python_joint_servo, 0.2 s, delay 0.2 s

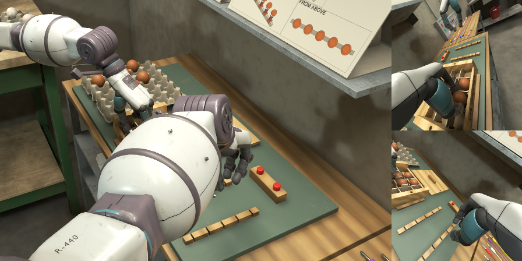R joints 124 75 -99 111 75 -51 24, 718 -383 174, 0 0 -100, 96 29 0, 19, tips 21 38 153, 30 78 155, 6 77 155. L joints 92 38 -69 108 68 -62 5, 693 -14 87, 0 0 -100, -50 87 0, 20, tips 21 -30 153, 23 -85 155, 9 -56 79. Torso joints 418. Base. Camera 258 -919 801, 47 66 -58, 83 -56 2
right.servo_j([2.172, 1.308, -1.734, 1.935, 1.315, -0.894, 0.423])
right.gripper.move(0.019)
right.move_thumb(0.021, 0.038, 0.153)
right.move_index(0.030, 0.078, 0.155)
right.move_middle(0.006, 0.077, 0.155)
left.servo_j([1.604, 0.662, -1.213, 1.887, 1.182, -1.086, 0.087])
left.gripper.move(0.020)
left.move_thumb(0.021, -0.030, 0.153)
left.move_index(0.023, -0.085, 0.155)
left.move_middle(0.009, -0.056, 0.079)
torso.move(0.418)
base.move(0.000, 0.000, 0.000)

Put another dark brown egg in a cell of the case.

left.servo_j([1.604, 0.662, -1.213, 1.887, 1.181, -1.087, 0.088])
left.gripper.move(0.022)
left.move_thumb(0.021, -0.028, 0.153)
left.move_index(0.023, -0.086, 0.155)
left.move_middle(0.009, -0.055, 0.080)
